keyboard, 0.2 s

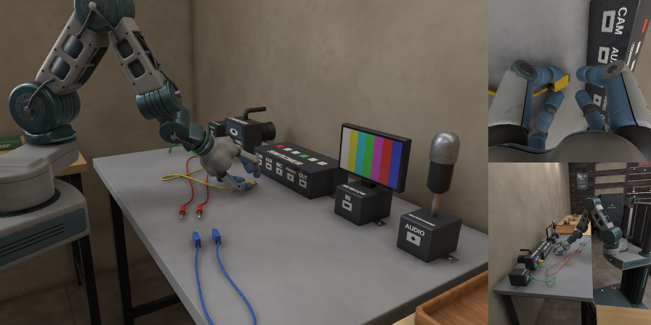R 11 362 981, 66 64 39, 75 -52 -40, 34, tips 0 -27 158, 26 0 158, 0 26 157, -26 0 157. Base. Camera 391, 0 31 95, 100 0 0

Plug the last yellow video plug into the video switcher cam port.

> a1 f2 w1 l1 x8 thumb 0 5 -2 index -4 0 -3 middle 0 -4 -3 ring 7 0 -3
